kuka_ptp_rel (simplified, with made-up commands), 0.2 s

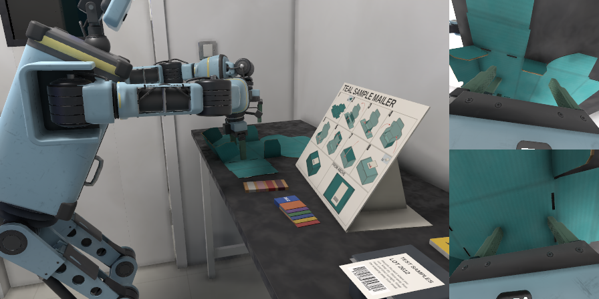R joints 115 0 -97 69 -94 81 -111, 548 49 845, 6 0 -100, 1 -100 0, 93. L joints 117 29 -86 61 -79 90 -59, 632 210 924, -9 -22 -97, 100 -2 -8, 110. Torso joints 386. Base. Camera 186 -1105 1235, 25 92 -30, 96 -27 -5

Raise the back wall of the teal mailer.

R: GRIP(94.0)
L: PTP_REL {A1 -2.72, A2 -1.49, A3 -0.39, A4 -3.21, A5 -0.71, A6 -1.90, A7 -2.28}
